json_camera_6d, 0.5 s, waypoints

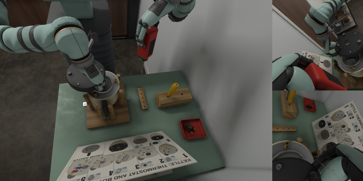R -158 -32 507, -32 24 92, 64 77 2, 21, tips 12 22 104, 18 55 105, 3 55 105. L 32 -161 409, -7 47 88, 69 -61 39, 36, tips 11 -12 104, 19 -60 105, 4 -60 105. Base. Camera 693, 8 -49 -87
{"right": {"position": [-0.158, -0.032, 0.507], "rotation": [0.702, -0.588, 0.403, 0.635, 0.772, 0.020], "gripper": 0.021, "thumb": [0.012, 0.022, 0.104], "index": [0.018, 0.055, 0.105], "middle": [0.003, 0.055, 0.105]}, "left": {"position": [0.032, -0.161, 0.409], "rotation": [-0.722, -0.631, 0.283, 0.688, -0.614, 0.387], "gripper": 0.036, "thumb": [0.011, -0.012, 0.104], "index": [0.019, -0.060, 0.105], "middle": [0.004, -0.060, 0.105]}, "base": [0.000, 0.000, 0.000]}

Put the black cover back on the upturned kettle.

{"right": {"position": [-0.102, -0.019, 0.506], "rotation": [0.703, -0.587, 0.402, 0.639, 0.769, 0.008], "gripper": 0.007, "thumb": [0.014, 0.038, 0.100], "index": [0.017, 0.045, 0.102], "middle": [0.003, 0.050, 0.103]}, "left": {"position": [0.032, -0.162, 0.407], "rotation": [-0.721, -0.633, 0.282, 0.689, -0.613, 0.386], "gripper": 0.020, "thumb": [0.016, -0.047, 0.094], "index": [0.017, -0.038, 0.097], "middle": [0.004, -0.049, 0.101]}, "base": [0.001, 0.000, 0.001]}
